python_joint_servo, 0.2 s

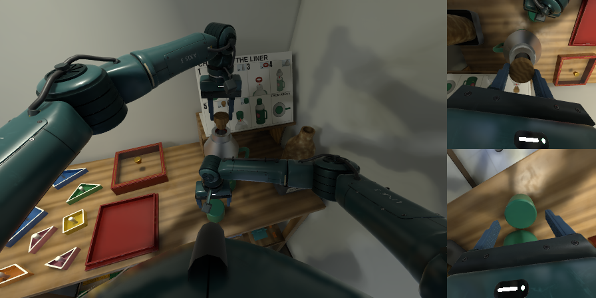R joints 60 10 -92 79 62 -78 72, 418 10 88, 0 0 -100, -1 100 0, 94. L joints 95 -5 -86 44 -89 96 -132, 568 -26 373, -1 0 -100, 1 100 0, 47. Torso joints 509. Base. Camera 111 -5 679, 71 -4 -71, -6 -100 0
right.servo_j([1.042, 0.175, -1.606, 1.384, 1.078, -1.362, 1.263])
right.gripper.move(0.094)
left.servo_j([1.654, -0.079, -1.503, 0.763, -1.549, 1.674, -2.305])
left.gripper.move(0.047)
torso.move(0.509)
base.move(0.000, 0.000, 0.000)

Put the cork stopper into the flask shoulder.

right.servo_j([1.042, 0.174, -1.606, 1.382, 1.079, -1.362, 1.263])
left.servo_j([1.631, -0.065, -1.512, 0.789, -1.557, 1.654, -2.295])
left.gripper.move(0.035)
